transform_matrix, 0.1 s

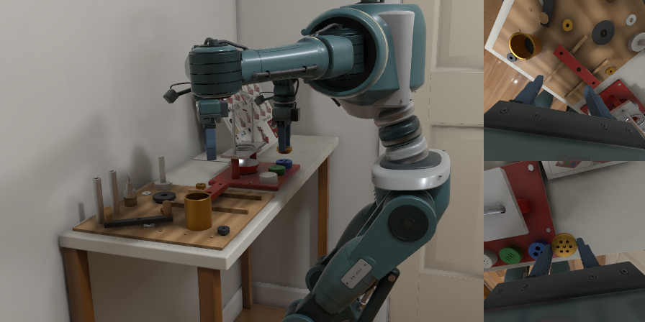R 299 -204 65, 0 0 -100, 5 -100 0, 47. L 348 229 152, 0 0 -100, 48 -88 0, 79. Base. Camera -170 1353 455, 35 -90 -26, -93 -36 -3
right matrix: 0.999 0.047 0.004 0.299 0.047 -0.999 0.001 -0.204 0.004 -0.001 -1.000 0.065; gripper: 0.047
left matrix: 0.878 0.478 -0.001 0.348 0.478 -0.878 -0.003 0.229 -0.003 0.002 -1.000 0.152; gripper: 0.079
base: 0.000 0.000 0.000

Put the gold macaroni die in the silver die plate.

right matrix: 0.999 0.047 0.002 0.289 0.047 -0.999 0.002 -0.157 0.002 -0.002 -1.000 0.092; gripper: 0.037
left matrix: 0.878 0.478 -0.002 0.348 0.478 -0.878 -0.004 0.229 -0.004 0.003 -1.000 0.152
